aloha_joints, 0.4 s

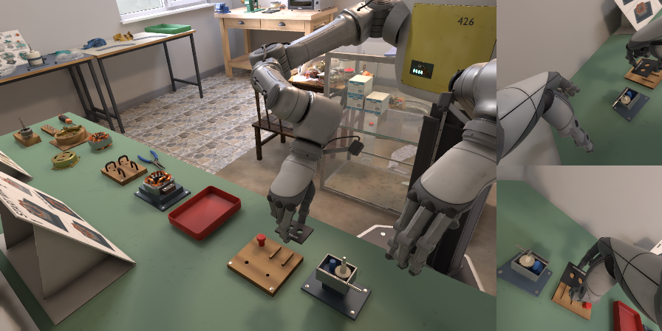R joints 74 25 -64 80 -134 69 -127, 682 79 123, 3 1 -100, 95 31 3, 28, tips 14 19 134, 16 79 135, 7 48 68, -11 47 60. L joints 34 29 -6 125 28 -115 31, 608 291 227, 0 0 -100, -100 0 0, 104, tips 9 10 133, 25 -112 135, 6 -113 135, -11 -113 131. Torso joints 740. Camera 985 457 587, -41 -74 -53, -84 53 -8
[0.601, 0.511, -0.106, 2.188, 0.488, -2.014, 0.540, 1.00, 0.009, 0.010, 0.133, 0.025, -0.112, 0.135, 0.006, -0.113, 0.135, -0.011, -0.113, 0.131, 1.291, 0.441, -1.110, 1.400, -2.336, 1.201, -2.221, 0.27, 0.014, 0.019, 0.134, 0.016, 0.079, 0.135, 0.007, 0.048, 0.068, -0.011, 0.047, 0.060, 0.740]

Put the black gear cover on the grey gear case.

[0.602, 0.511, -0.106, 2.189, 0.488, -2.015, 0.541, 1.00, 0.009, 0.010, 0.133, 0.025, -0.112, 0.135, 0.006, -0.113, 0.135, -0.011, -0.113, 0.131, 1.349, 0.268, -1.120, 1.307, -2.380, 1.260, -2.148, 0.12, 0.013, 0.030, 0.132, 0.017, 0.069, 0.133, 0.007, 0.048, 0.068, -0.011, 0.047, 0.060, 0.740]
